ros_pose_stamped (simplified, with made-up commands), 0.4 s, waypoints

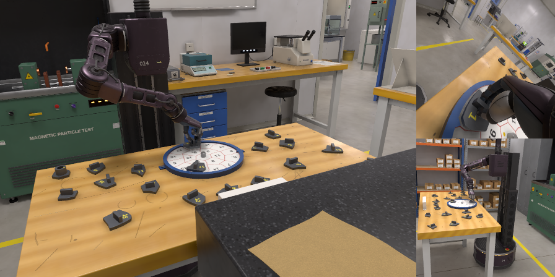R 326 91 40, 0 1 -100, 0 100 1, 6, tips 13 30 104, 20 48 105, 6 48 105, -9 35 47, -18 35 43. Base. Camera 1412 -298 497, -86 36 -36, 40 92 -3
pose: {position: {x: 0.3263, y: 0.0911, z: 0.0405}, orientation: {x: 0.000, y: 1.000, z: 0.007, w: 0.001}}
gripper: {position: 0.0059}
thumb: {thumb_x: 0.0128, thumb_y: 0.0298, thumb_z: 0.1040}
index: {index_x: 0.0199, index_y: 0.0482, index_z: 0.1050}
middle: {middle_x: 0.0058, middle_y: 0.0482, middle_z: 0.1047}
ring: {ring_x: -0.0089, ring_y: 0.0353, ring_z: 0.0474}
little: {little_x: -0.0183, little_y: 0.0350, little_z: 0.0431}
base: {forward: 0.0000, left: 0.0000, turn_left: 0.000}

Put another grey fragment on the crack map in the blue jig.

pose: {position: {x: 0.3237, y: 0.0905, z: 0.0339}, orientation: {x: 0.000, y: 1.000, z: 0.007, w: 0.001}}
gripper: {position: 0.0000}
thumb: {thumb_x: 0.0138, thumb_y: 0.0348, thumb_z: 0.1020}
index: {index_x: 0.0199, index_y: 0.0463, index_z: 0.1040}
middle: {middle_x: 0.0048, middle_y: 0.0462, middle_z: 0.1037}
ring: {ring_x: -0.0086, ring_y: 0.0351, ring_z: 0.0475}
little: {little_x: -0.0180, little_y: 0.0350, little_z: 0.0432}
base: {forward: 0.0001, left: 0.0000, turn_left: 0.000}
